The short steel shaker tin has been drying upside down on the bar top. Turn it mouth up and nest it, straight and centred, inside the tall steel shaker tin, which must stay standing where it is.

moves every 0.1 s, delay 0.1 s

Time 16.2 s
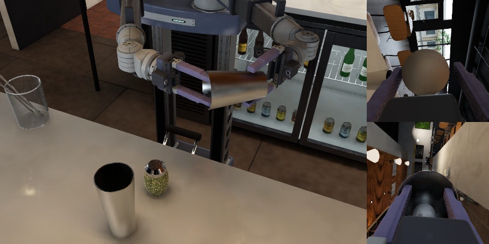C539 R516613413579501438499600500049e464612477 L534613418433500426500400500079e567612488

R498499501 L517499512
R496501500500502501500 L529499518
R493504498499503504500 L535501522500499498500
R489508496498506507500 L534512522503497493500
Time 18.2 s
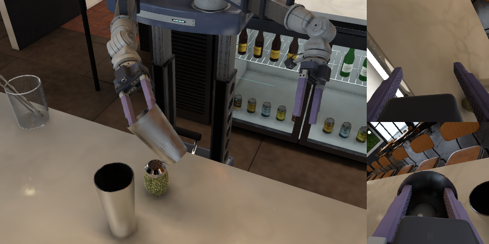C539 R476628408525525407419559494049e458612492 L581657443482570431429442460079e580612508

R479495507494503517500 L518507509504498488500
R480495508495503517500 L514505507503499491500
R480495508495502518500 L509502505502499494500
R482494509495502518500 L504500503501499496500
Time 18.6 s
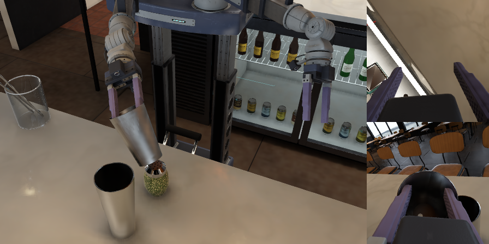C539 R467627411515523404407535495049e456612497 L589660446495575434422456455079e579612509

R483494509495502518500
R485494509496501517500
R487495507497501514500
R490496506498501511500
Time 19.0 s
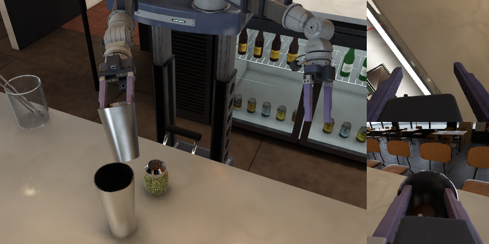C539 R461625414507520402401510495049e455612501 L590660447497576435422458454079e579612509

R493497505499500508500
R496498504499500505500
hold
R499498501
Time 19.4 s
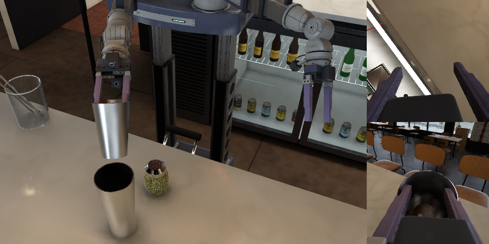C539 R459625416504520402400499495049e455612502 L590660447497576435422458454079e579612509

hold
hold
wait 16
R499498493
R499499484
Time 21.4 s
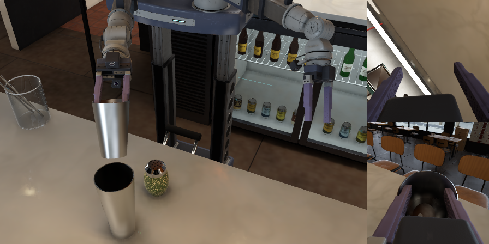C539 R459625415504520402400500495049e455612501 L590660447497576435422458454079e579612509

R499503477502500500500
R499508475504500500500
R499514480507500500500
R499518486509500500500
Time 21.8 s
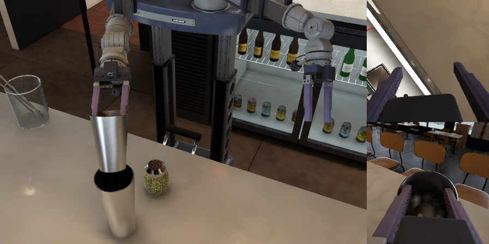C539 R459629405504525403400500495049e455612490 L590660446497576435422458454079e579612509

R500520488510500500500
R500520487510500501500
R500521487511500501500
R500521489511500500500
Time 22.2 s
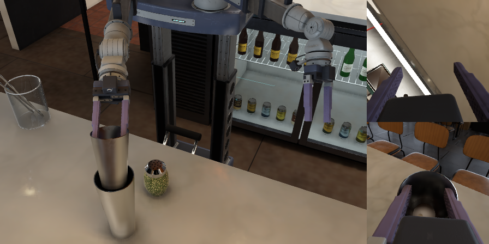C539 R459639398504542409400500495050e455612481 L590660446497576435422458454079e579612509

R499520491511500500500
R499519492511500500500
R499519492511500501500
R499518493510500501500
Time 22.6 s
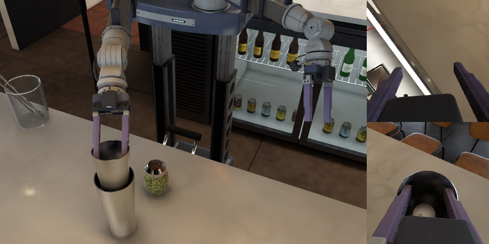C539 R459647395504554416400500495050e456612472 L590660446497576435422458454079e579612509

R499515495509500500500
R499513497508500500500
R499509499506500500500
R499506500504500500500
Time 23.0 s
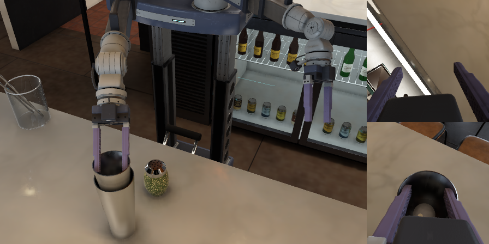C539 R460653392504564423400500495050e456612466 L590660446497576435422458454079e579612509

R499502501502500500500
R499500501
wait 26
R499500501 L499500501
R499505501e500507500 L499505501e501507500
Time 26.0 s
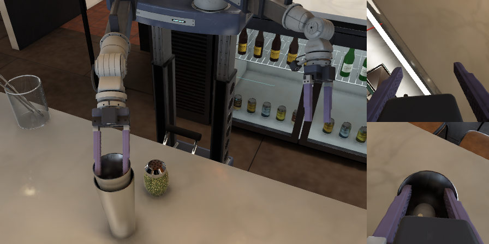C539 R460654392504565424400500495050e456613465 L590660446497576435422458454079e579613509

R499511501e500513500 L499511501e501513500
R499513501e500514500 L499512501e501514500
R499508501e500509500 L499507501e501509500
hold
